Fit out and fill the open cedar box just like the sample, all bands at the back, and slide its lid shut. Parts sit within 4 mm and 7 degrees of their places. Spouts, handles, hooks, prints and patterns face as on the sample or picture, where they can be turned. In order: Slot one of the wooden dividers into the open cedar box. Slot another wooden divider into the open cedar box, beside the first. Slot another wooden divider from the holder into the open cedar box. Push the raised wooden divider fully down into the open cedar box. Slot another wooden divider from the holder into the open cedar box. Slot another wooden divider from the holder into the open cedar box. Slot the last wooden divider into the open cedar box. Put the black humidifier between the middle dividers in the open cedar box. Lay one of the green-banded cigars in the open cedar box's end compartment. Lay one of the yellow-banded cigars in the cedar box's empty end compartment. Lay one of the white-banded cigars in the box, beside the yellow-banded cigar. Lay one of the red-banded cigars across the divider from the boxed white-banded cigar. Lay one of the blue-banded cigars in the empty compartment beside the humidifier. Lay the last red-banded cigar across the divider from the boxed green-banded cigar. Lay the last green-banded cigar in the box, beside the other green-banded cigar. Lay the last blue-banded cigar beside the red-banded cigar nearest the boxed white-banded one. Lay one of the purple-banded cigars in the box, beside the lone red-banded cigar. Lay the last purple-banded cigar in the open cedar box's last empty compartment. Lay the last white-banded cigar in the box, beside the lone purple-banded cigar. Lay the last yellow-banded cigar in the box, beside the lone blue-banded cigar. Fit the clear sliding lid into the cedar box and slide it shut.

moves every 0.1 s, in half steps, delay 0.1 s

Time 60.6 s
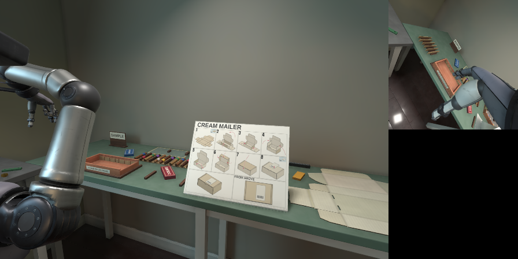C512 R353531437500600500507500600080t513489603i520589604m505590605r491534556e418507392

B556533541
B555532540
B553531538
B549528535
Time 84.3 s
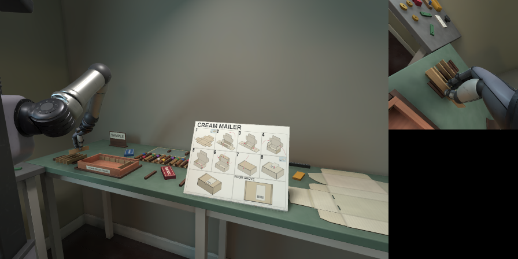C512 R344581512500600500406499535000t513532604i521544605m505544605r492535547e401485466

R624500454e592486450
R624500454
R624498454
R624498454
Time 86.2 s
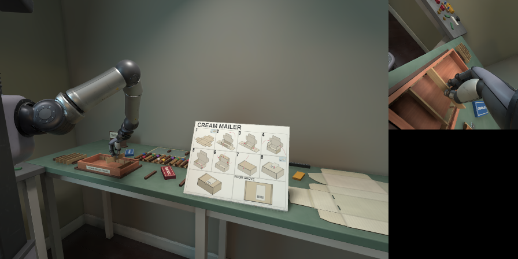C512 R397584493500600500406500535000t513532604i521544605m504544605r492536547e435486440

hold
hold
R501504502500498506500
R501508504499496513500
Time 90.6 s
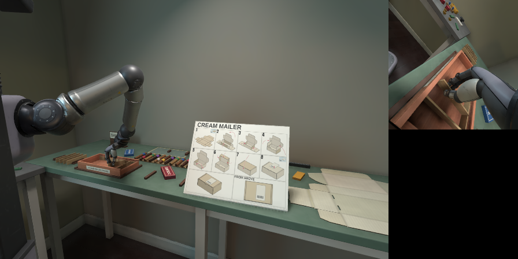C512 R394592486500600501406500535002t513532605i520546606m506546605r492534555e438490440

Rt500504498i500498499m500499499
Rt500509497i499497498m499498498r500500499
Rt501513496i499496498m499498498r500500497
Rt501512496i499498498
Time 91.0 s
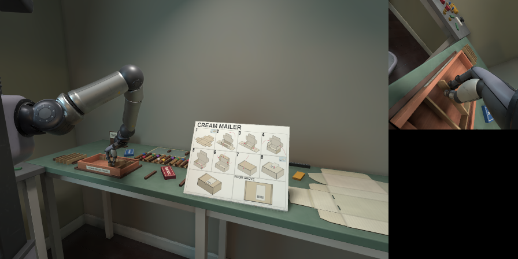C512 R394592486500600500406500535000t513532604i520543606m505545605r492534554e438490440

Ri499496498m500496499
Ri499496498r500500498
Rm500496498r500500498
R496500501
R496502501i499496498r500500498
R498504501
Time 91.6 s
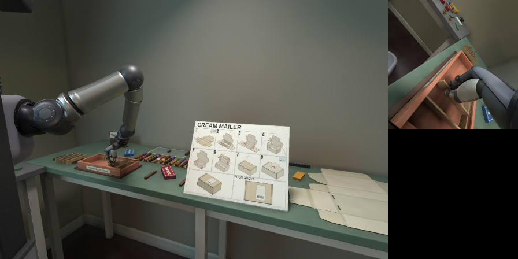C512 R394592486500600501406500535000t513532604i519543606m505544605r492534551e438490440

R500504500
R500508500i500497498m500497499r500501498
R500512500
R500518500
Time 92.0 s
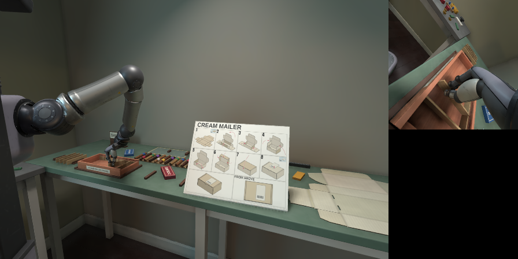C512 R394592486500600501406499535000t513532604i520543606m505544604r492535548e438490440

R500522500t501509497i500501500m500498499
R500522500t500503499i500499500m500499500
R500522500t500499500i500501500m500501500r500500501
Rt500498500i500502500m500503500
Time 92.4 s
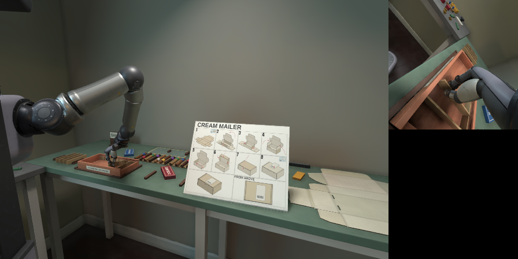C512 R394593486500600501406500535000t512531604i520543606m506544604r492535548e439492441

Rt500497500i500504501m500504500
Rt500497500i499505501m500504500
Ri500506501
Rt501500500i500504500
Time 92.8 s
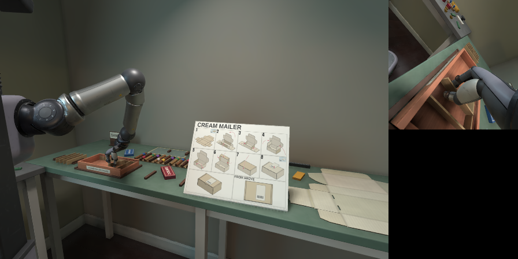C512 R394595487500600501406500535006t512528604i519544606m506548604r492535549e439493441

Rt500501500i500508501r500499501
R497496499t500502500i501507500m500501501r500499504
R497488499t500501500i501507500r500499505
R497482499r500499505
R497480499i501500499
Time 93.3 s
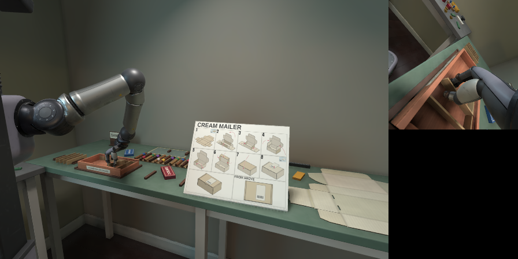C512 R394594487500600501406500535009t513529605i519551606m506550605r492534553e439492441

R497482499
hold
hold
hold
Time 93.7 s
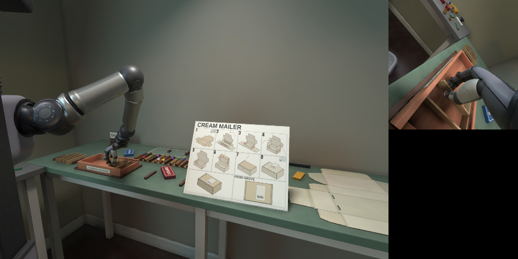C512 R394592486500600501406500534008t513529604i520550606m506550605r492533555e438490440

Rt500505500i500494500m500495500r500500501
hold
Rt500505500i500493499m500495500
Rt500502499i499497499m500499499
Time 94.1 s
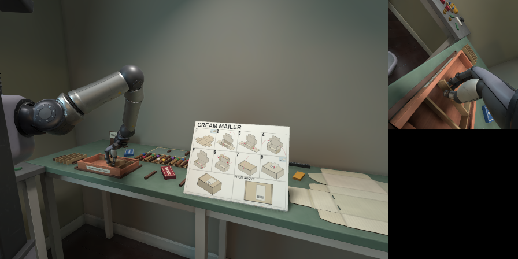C512 R394592486500600500406500535003t513531605i520546606m506546605r492533556e438490440

Rt500506498i499497499m499498499r500500499
Rt501511496i498496498m499496498r500500497
Ri499495498
Rm500496498
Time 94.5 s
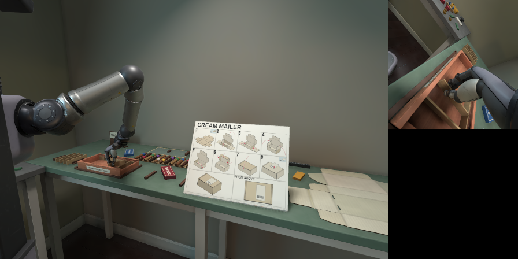C512 R394592486500600500406500535000t513532605i520544606m505545605r492533555e438490440

Ri499495498r500500498
Rr500500498
Rr500500498
R498500501
R496502501r500500498
R498502501
R502504499
